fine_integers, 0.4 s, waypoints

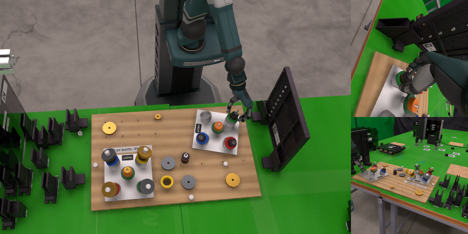R 480 86 77, 19 -38 -90, 67 72 -16, 42, tips 15 18 124, 22 76 125, 4 75 125. Base. Camera 1157 -405 1448, -46 15 -88, 22 97 6
47970,8611,7685,9752,26133,-4260,4249,1542,1802,12430,2161,7553,12505,384,7549,12542,0,0,0

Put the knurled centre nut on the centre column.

47057,9967,12626,9334,26374,-4325,4245,1561,1726,12434,2157,7529,12502,385,7527,12537,2,1,0
